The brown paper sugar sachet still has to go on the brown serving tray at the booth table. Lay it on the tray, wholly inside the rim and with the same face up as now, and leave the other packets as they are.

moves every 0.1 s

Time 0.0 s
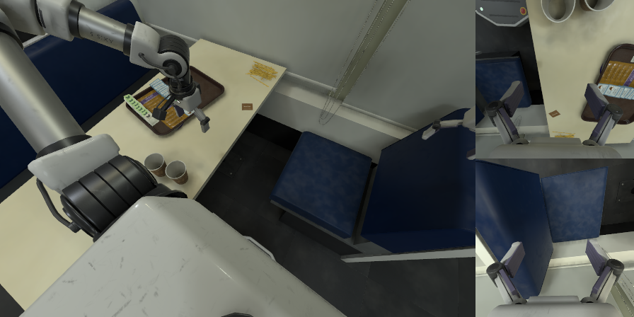C561 R648609316500600500420500560096e606521258 L470618346500600500420500559096e402526330

R500499498 L500499499
L504501505503498498500
L512505514507496494500
R500500499 L522511526512492489500
L531515538516489485500
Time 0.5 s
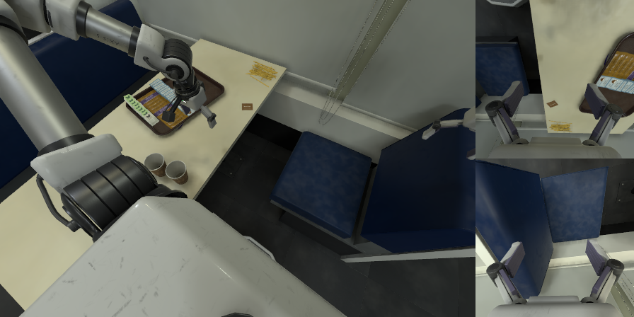C561 R648609316500600500420500560096e606521259 L476621354509599511415502553096e405525332

L535517545517487482500
L536517547516488481500
L535517546513489481500
L534518544509491481493
L533518543504492483500
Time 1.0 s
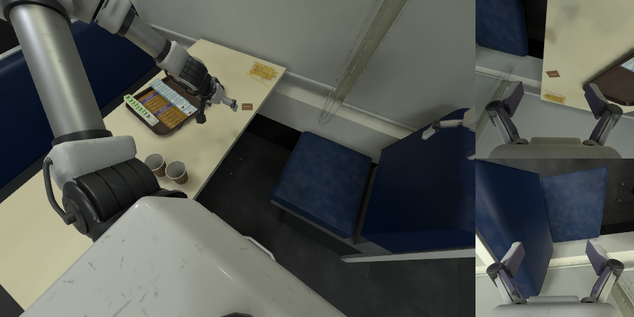C561 R648609316500600500420500560096e605521258 L493631377533588535409519538092e425522342

L532519543499493486487
L531520543493493491500
L529521543488494496493
L525519538487494500500
L519515530488495504500
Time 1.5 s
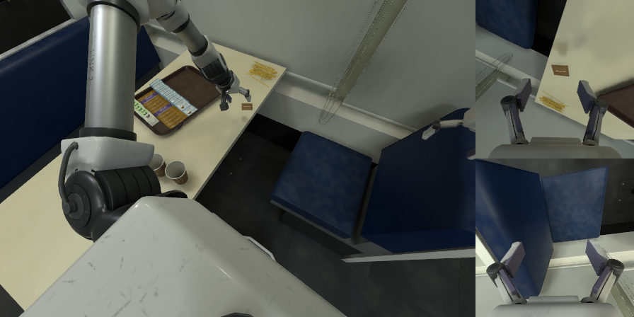C561 R648609316500600500420500560096e605521258 L508642397537589525408532523076e456526351

L513512524489495507500
L511513523489494509493
L514521525488493513500
L517528529486491519500
L517528526487491520500
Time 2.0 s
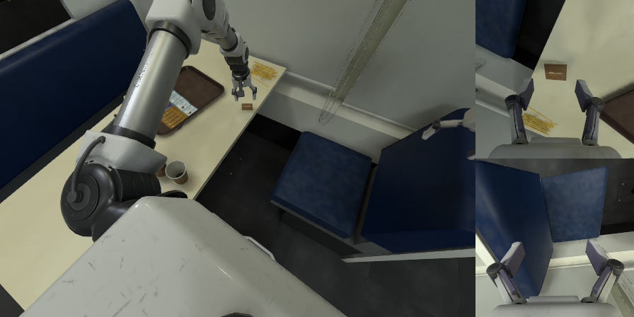C561 R648609316500600500420500560096e605520258 L515652411513599506401513506069e481542354

L513522519491493517500
L507513509495496510500
L502504502499498504500
hold
hold
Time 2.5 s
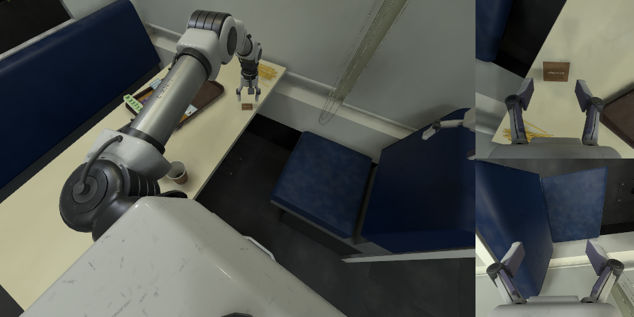C561 R648609316500600500420500560096e605520258 L518657415500600500400500500069e491558355

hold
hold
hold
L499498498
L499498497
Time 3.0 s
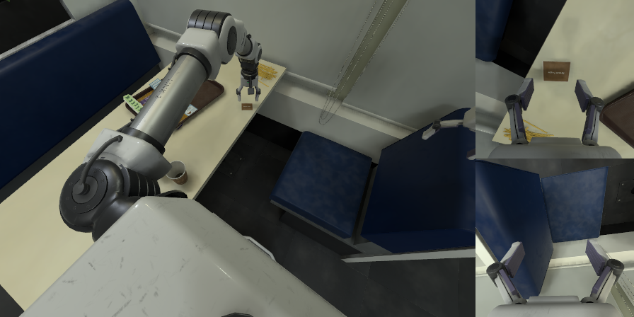C561 R648609316500600500420500560096e605520258 L518657415500600500400500500069e491558355

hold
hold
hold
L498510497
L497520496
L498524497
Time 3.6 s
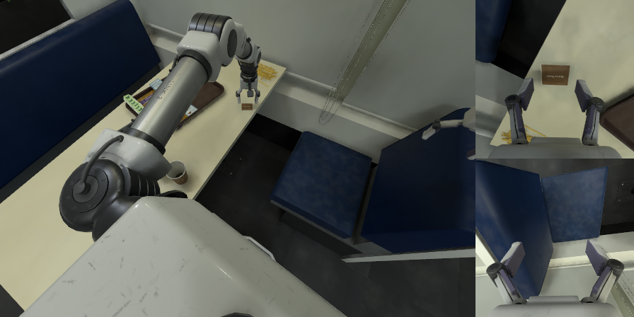C561 R648609316500600500420500560096e605520258 L517661414500600500400500501069e491560355

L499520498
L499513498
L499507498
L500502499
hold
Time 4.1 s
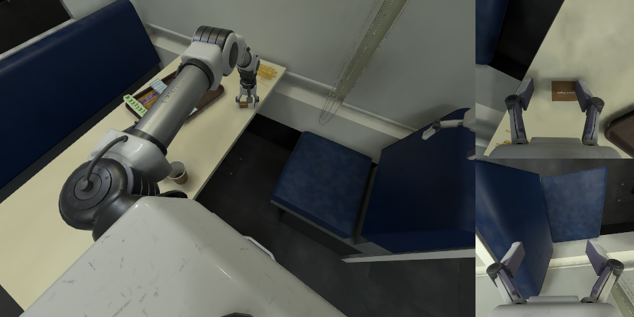C561 R648609316500600500420500560096e605520258 L517668414500600500400500500069e492566355

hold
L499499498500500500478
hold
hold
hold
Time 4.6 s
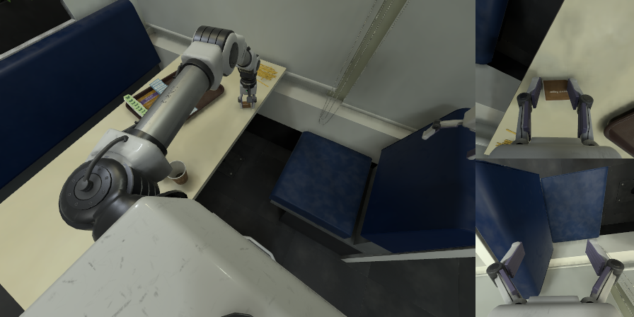C561 R648609316500600500420500560096e605520258 L517667415500600500400500501046e492566356

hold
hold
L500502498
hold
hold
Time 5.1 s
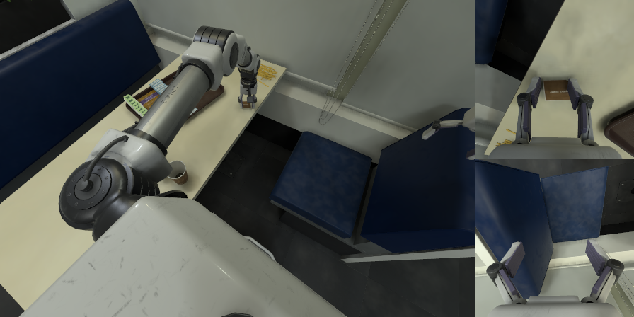C561 R648609316500600500420500560096e605521258 L517667415500600500400500500046e492566355

hold
L499493498
L498484499500499500522
L495473505500496500500
L492468510500493500500
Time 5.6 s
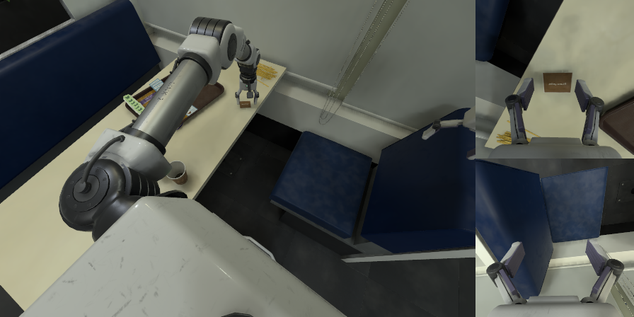C561 R648609316500600500420500560096e605520258 L516661416500600500400500497069e491562355

L493477508500494500500
L496490503500497500500
hold
hold
hold
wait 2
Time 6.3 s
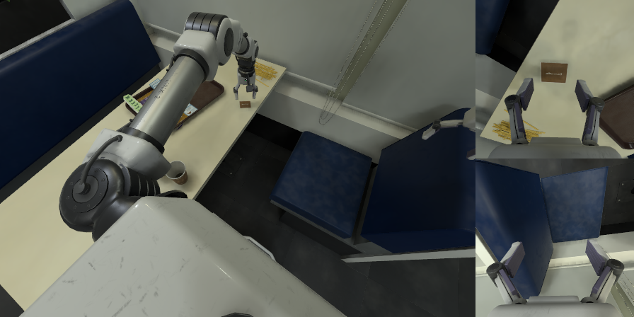C561 R648609316500600500420500560096e605520258 L514657418500600500400500493069e489559356

L500498498
hold
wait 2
L500511498
L500522498500501500500
L500526498
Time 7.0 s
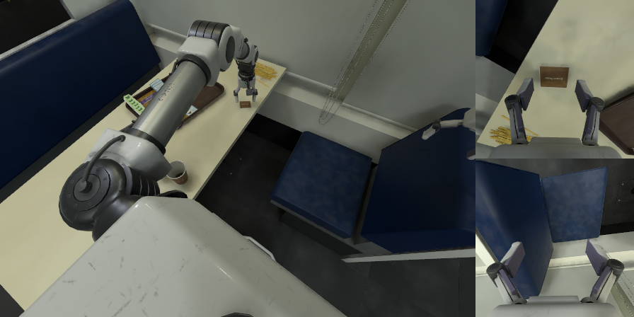C561 R648609316500600500420500560096e605520258 L515662418500600500400500494069e490563356

L500520499
L500513499
L500507498
hold
hold
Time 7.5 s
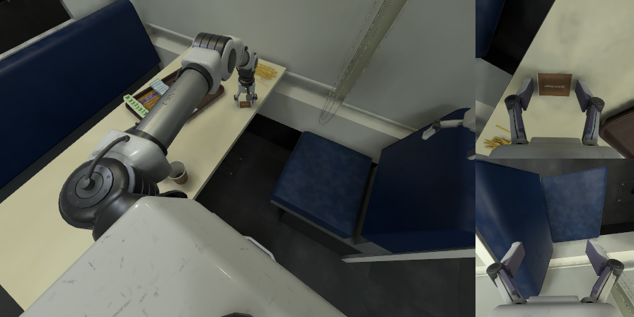C561 R648609316500600500420500560096e605520258 L515668418500600500400500494069e490570356

hold
L499499499500500500478
hold
hold
L499500498500500500497
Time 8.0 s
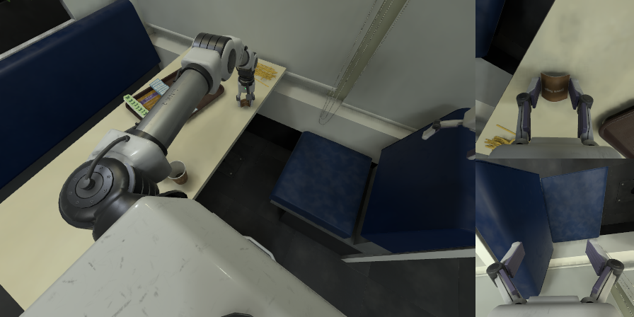C561 R648609316500600500420500560096e605520258 L515668418500600500400500494045e490570356

hold
L499500498
hold
hold
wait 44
L499494498
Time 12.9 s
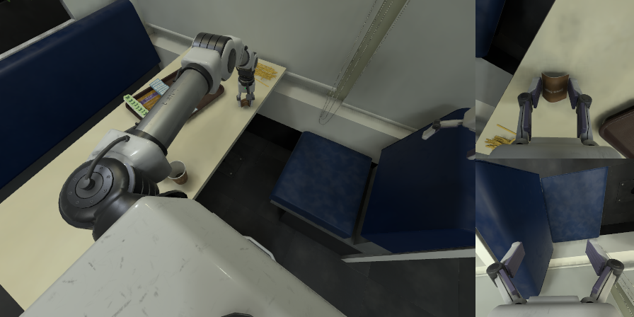C561 R648609316500600500420500560096e605520258 L515668418500600500400500494044e490570356

L499486498
L497474499
L494469499
L495477499
hold
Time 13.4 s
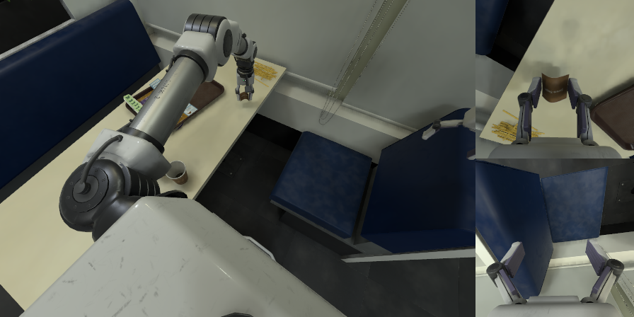C561 R648609316500600500420500560096e605520258 L514657418500600500400500494044e488560356

L499498499
hold
hold
hold
L489496501501500500500
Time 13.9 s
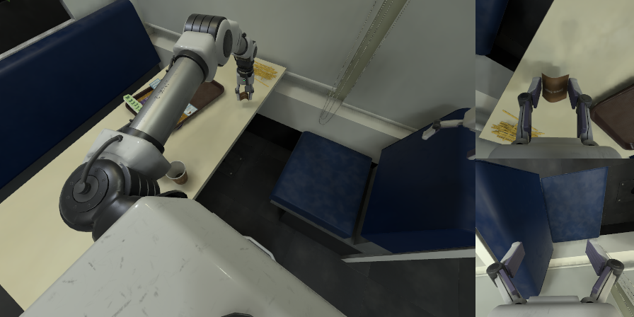C561 R648609316500600500420500560096e605520258 L513657418500600500400500494044e488560356

L477494505
L464493510501500500500
L455493513502500500500
L450494515
L449495515502500500500
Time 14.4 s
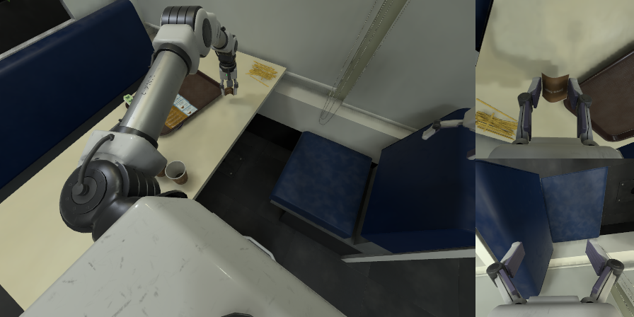C561 R648609316500600500420500560096e605520258 L493655425500600502400501494044e477557359

L449496515
L449498515502500501500
L449501515502500501500
L452504514502499501500
L458511512502499501500
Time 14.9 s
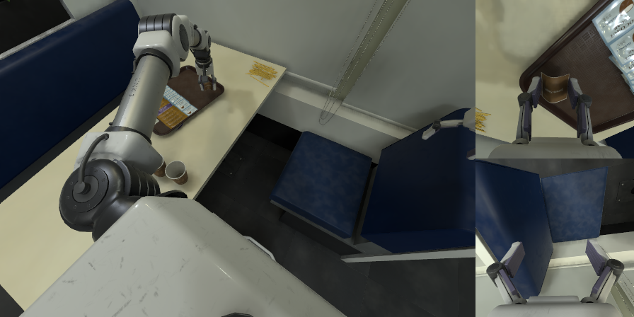C561 R648609316500600500420500560096e605520258 L468656433500600504400501494044e462562361

L466517509502500501500
L479521505
L489520501
L497515499501500500500
L500509498501500500520
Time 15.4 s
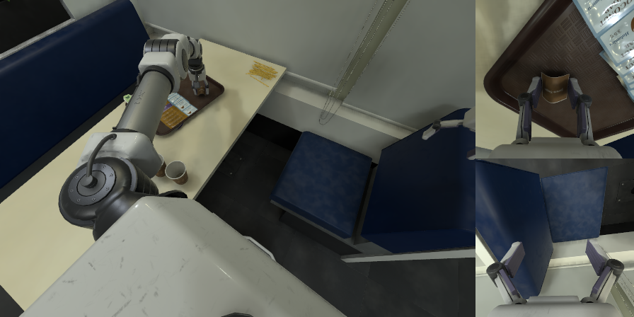C561 R648609316500600500420500560096e605520258 L460666436500600506400500494044e459576361

hold
L500500497
hold
hold
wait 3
L501497497
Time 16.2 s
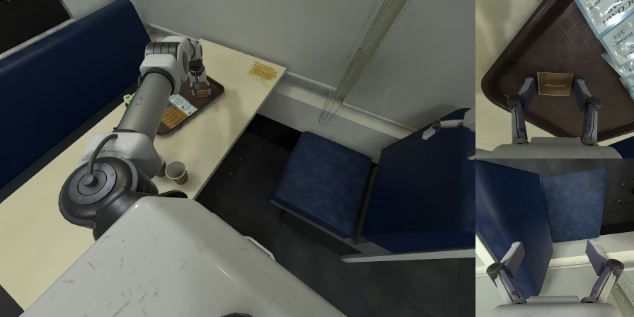C561 R648609316500600500420500560096e605520258 L460666436500600506400500494064e459577361

hold
hold
hold
hold
L500489497
L500479496500500500518
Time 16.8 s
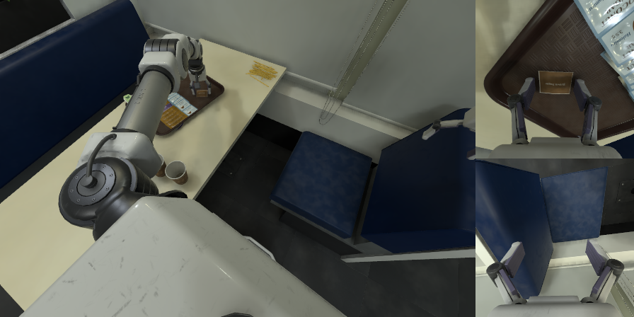C561 R648609316500600500420500560096e605520258 L461664436500600506400500494064e459576361

L500463493
L499453489500500500532
L499449482
L499455477
L500471482
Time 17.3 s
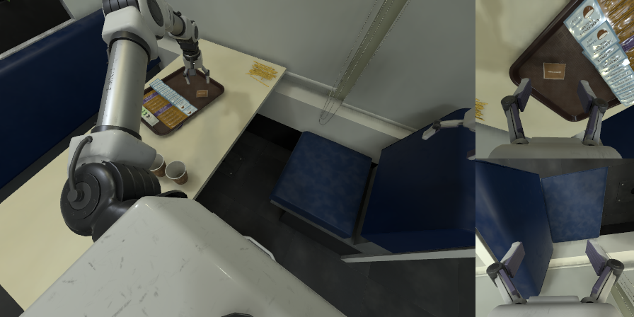C561 R648609316500600500420500560096e605521258 L461644430500600507400501494085e451550359

hold
hold
hold
L500498498
hold
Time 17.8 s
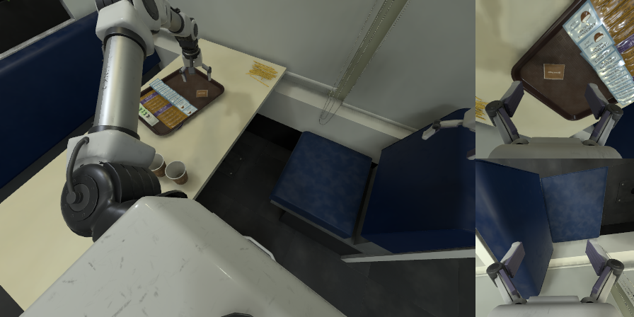C561 R648609316500600500420500560096e605521258 L461643429500600506400500494096e450547358

hold
hold
hold
hold
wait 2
L500498499
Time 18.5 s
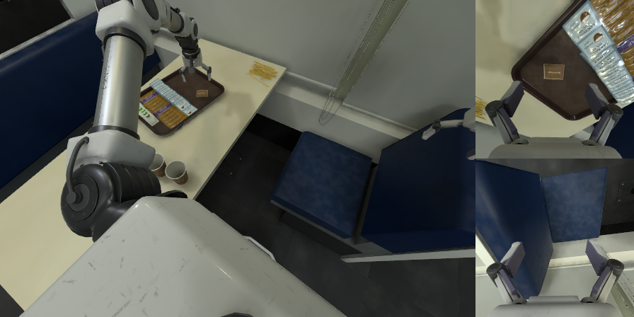C561 R648609316500600500420500560096e605521258 L461642429500600506400500494096e450547358

L500499499
hold
hold
hold
hold
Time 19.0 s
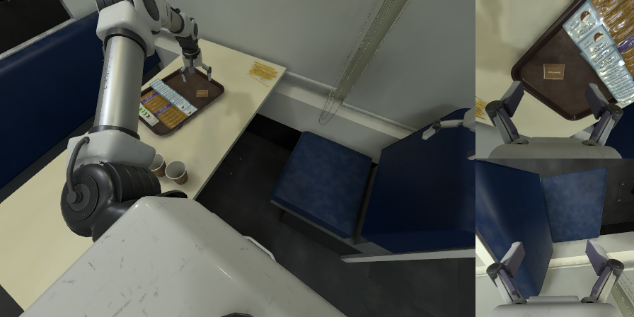C561 R648609316500600500420500560096e605521258 L461643429500600506400500494096e450547358

hold
hold
hold
hold
hold
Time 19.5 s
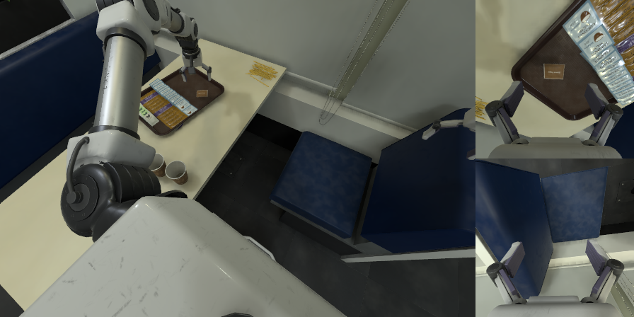C561 R648609316500600500420500560096e605521258 L461643429500600506400500494096e450547358

done
